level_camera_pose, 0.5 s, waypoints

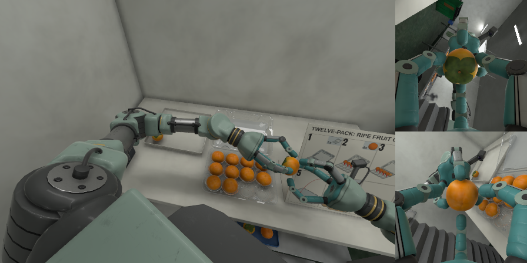R 281 414 250, -78 1 63, 3 100 3, 59, tips 0 -38 139, 33 19 139, -32 19 139. L 260 413 265, 83 12 -54, 51 -54 67, 49, tips 0 32 146, 29 -17 146, -28 -17 146. Base. Head 39 46. Camera 624, 0 72 70, 100 0 0
R570604312422501563503600503059t500500500i500500500m500500500 L565603316583512446551446567049t500500500i500500500m500500500 B500500500 E500500

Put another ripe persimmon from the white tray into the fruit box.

R566603316421500562503600503058t500501499i498499498m501499498 L565603316583512446551446567035t500495499i494503499m505504499
